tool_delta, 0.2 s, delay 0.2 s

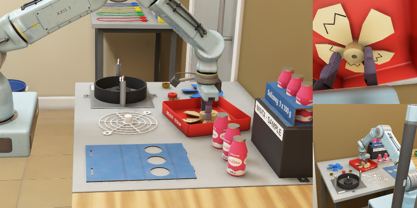R 163 541 1457, 0 100 0, -13 0 99, 45. Base. Camera 572, 1 34 94, 100 -4 0

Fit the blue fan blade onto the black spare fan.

R500508482500500493500 B500500500
